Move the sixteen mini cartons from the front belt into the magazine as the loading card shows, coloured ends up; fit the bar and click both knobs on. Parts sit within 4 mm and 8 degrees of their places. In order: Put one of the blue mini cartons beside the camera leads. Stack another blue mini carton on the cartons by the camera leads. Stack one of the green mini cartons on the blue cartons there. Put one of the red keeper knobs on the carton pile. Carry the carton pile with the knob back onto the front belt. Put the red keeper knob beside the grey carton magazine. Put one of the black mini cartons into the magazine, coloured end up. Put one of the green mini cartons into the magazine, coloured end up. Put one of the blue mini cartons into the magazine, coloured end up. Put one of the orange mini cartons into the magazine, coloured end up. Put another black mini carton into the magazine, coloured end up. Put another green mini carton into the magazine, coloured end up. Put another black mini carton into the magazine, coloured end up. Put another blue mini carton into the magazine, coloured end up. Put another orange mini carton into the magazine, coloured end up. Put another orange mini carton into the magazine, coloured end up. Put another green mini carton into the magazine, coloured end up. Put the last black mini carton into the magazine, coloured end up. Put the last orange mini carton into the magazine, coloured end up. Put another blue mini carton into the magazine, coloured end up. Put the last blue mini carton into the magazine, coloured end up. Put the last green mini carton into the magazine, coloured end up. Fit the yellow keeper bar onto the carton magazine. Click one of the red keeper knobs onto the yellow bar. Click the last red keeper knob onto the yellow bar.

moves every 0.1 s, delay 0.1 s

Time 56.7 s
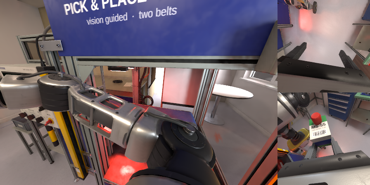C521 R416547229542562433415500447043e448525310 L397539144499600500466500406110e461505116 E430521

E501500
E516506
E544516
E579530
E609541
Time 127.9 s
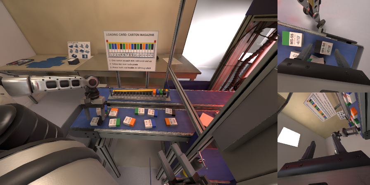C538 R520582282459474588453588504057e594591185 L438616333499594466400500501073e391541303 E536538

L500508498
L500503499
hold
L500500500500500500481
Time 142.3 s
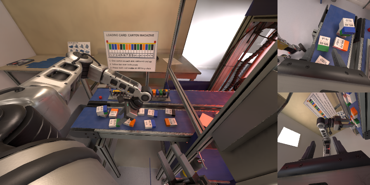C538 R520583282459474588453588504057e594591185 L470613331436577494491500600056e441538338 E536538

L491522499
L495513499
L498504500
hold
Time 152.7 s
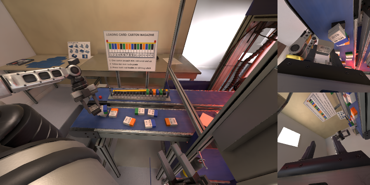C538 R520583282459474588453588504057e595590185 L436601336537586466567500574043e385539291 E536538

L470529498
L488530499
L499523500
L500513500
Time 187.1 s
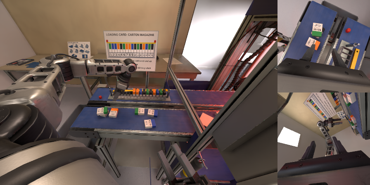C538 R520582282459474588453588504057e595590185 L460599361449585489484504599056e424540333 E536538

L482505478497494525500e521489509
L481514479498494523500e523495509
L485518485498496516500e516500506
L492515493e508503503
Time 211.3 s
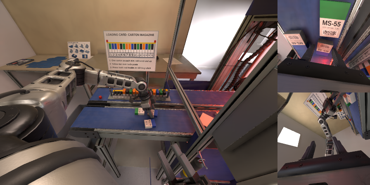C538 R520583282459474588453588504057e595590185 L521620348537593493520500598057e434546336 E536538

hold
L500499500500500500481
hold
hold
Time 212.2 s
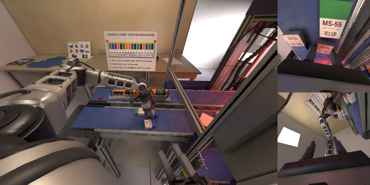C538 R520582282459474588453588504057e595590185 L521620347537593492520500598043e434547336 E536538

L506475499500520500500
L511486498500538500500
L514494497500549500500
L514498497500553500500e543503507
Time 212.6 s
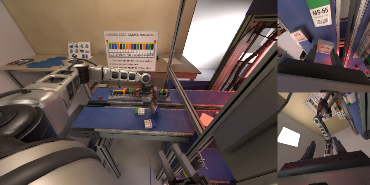C538 R520582282459474588453588504057e595590185 L524611347532593480554500584043e438545337 E536538

L512503497500549500500e546504505
L510508499500540500500e539505501
L505514499500524500500
L502516500
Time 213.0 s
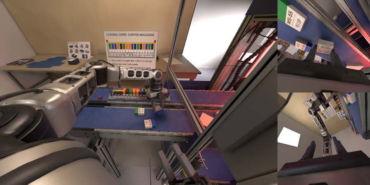C538 R520582282459474588453588504057e595591185 L529613346513592464594500534043e455547339 E536538

L500511500
L500504501501500499500
hold
hold
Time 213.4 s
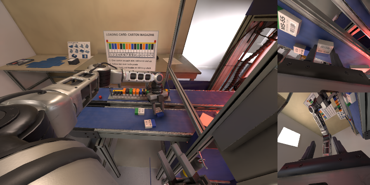C538 R520582282459474588453588504057e595590185 L529617346512593465595500531043e458549339 E536538

L500507500
L500512499
L500510499
hold
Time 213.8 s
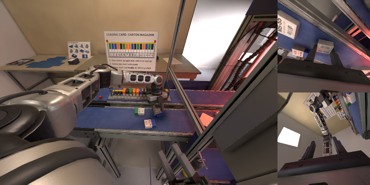C538 R520582282459474588453588504057e595590185 L529620346512593465595499531043e458550338 E536538

hold
hold
L500500500500500501514
hold
hold
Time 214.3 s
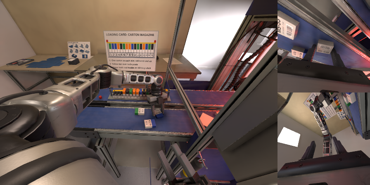C538 R520582282459474588453588504057e595590185 L529620346511593465595500531056e459551338 E536538

hold
L500493501
L499479503
L499468504505501501500
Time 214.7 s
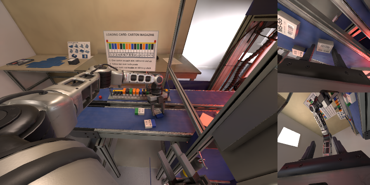C538 R520582282459474588453588504057e595590185 L529618346511593465595500531057e459550338 E536538

L498465503515504505500e498472504
L500472498528506511500
L502482492542506515500
L505490486550504517500
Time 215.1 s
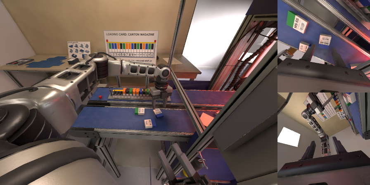C538 R520582282459474588453588504057e595590185 L529605346500600493597502526057e458540340 E536538

L507492482553500515500
L507498483547496511495
L505509487535495506500
L502517494520496503500
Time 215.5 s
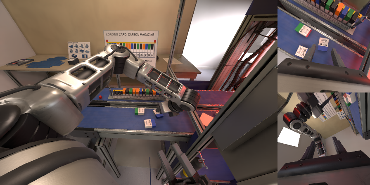C538 R520582282459474588453588504057e595591185 L531603340481579559596502529052e478532336 E536538

L500517500508498501500
L499512501
hold
L500501500
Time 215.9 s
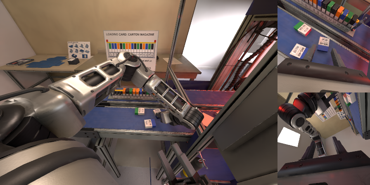C538 R520582282459474588453588504057e595591185 L531609339478570567595500531052e488537332 E536538

hold
hold
L499510505
L497520510
L496525511
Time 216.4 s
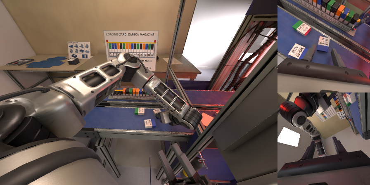C538 R520582282459474588453588504057e595590185 L531612340478571567595500531052e487538332 E536538

L497521510
L499512506
hold
hold
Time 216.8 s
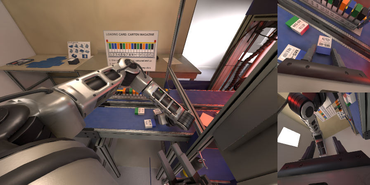C538 R520582282459474588453588504057e595590185 L530619344478571567595500532052e487542332 E536538

L500500499500500500488
L500500500
hold
hold
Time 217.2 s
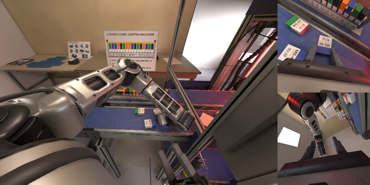C538 R520582282459474588453588504057e595590185 L530619344478571567595500532043e487543332 E536538

hold
L500500500500500500495
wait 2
L500486500e497488502
L498471502498499498500e492478505
L488463510491491493500
L477463520483483487500
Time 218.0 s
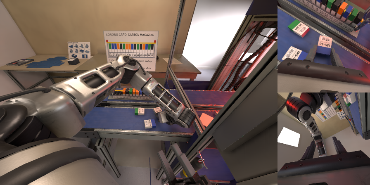C538 R520583282459474588453588504057e595590185 L530614344478572566595499532043e485538333 E536538

L468467528476477481500
L462473532474475478500
L459477533474474476500
L458479533476475475500
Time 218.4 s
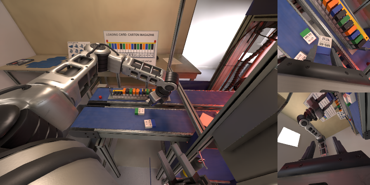C538 R520582282459474588453588504057e595590185 L518600354484593534579492560043e457531339 E536538

L456482533479477474500
L455485532481478474500
L454488532483479474500e449507479
L453490533485480474500e457507479
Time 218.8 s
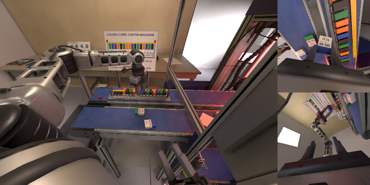C538 R520582282459474588453588504057e595590185 L499592368515599501550491586043e427534334 E536538

L451492532487481474500e465508479
L450495531489482475500e472508482
L451497530491483476500e481507486
L456499527493485479500
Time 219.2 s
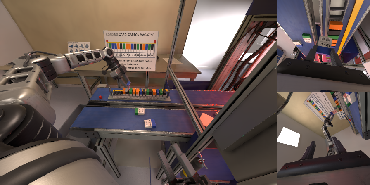C538 R520582282459474588453588504057e595590185 L478588382552585492521496598043e411537326 E536538

L472508518496490486500
L489515508499495493500
L499512502
L501505500
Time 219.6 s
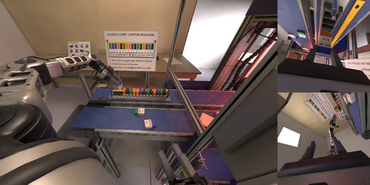C538 R520582282459474588453588504057e595590185 L466591390570571496505500600043e409540323 E536538

hold
hold
L500510500
L500520500
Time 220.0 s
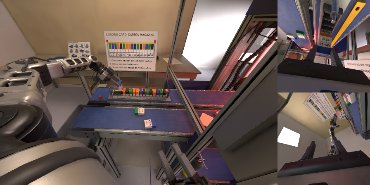C538 R520582282459474588453588504057e595590185 L466592390570571497505500600043e409540323 E536538

L500525500
L501524501
L501521500
L500518500500500500500
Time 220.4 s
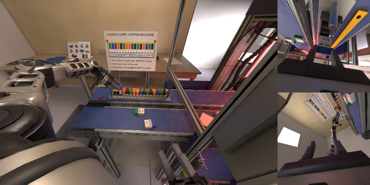C538 R520582282459474588453588504057e595590185 L466602390571571497505500600043e411543325 E536538

L500515500
L500513500
L500508500
hold
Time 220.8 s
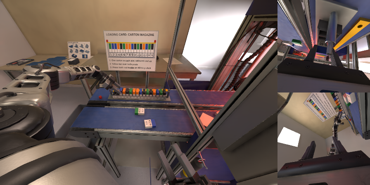C538 R520582282459474588453588504057e595590185 L466608390571571496505500600043e412545326 E536538

hold
L500500500499500500515
L500500500499500500513
hold
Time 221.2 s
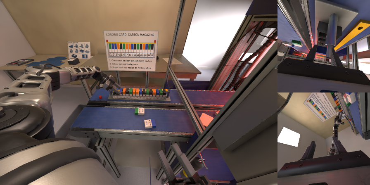C538 R520582282459474588453588504057e595590185 L466609390571571496505500600055e413546326 E536538

hold
L499498500
L495487500
L493475499500500501500
L499470491500500509500
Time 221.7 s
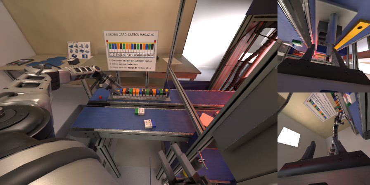C538 R520582282459474588453588504057e595590185 L465607390571571496505501600056e412545325 E536538

L510472480500499519500
L524482469500498528500
L535494463500498532500e505488506
L540500461500497532500e519491516
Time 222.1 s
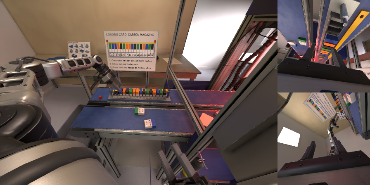C538 R520582282459474588453588504057e595591185 L469596383551586497503502600056e407539322 E536538

L540502460500497531500e534491522
L540503459500497529500
L541502459500497527500
L541504458499497526500
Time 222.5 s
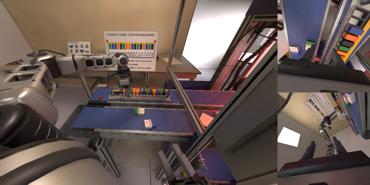C538 R520582282459474588453588504057e595591185 L486597365509600498499502600056e419535330 E536538

L542504458499497525500e572493521
L542505459499497524500e579496514
L542505459499498522500e579499505
L542506458498498521500
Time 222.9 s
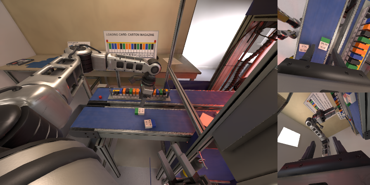C538 R520582282459474588453588504057e595591185 L504598348472596497494501600056e449533339 E536538

L540506460499498520500e579501487
L531515468499499515500e563504484
L518523479500499509500
L506523489499499504500
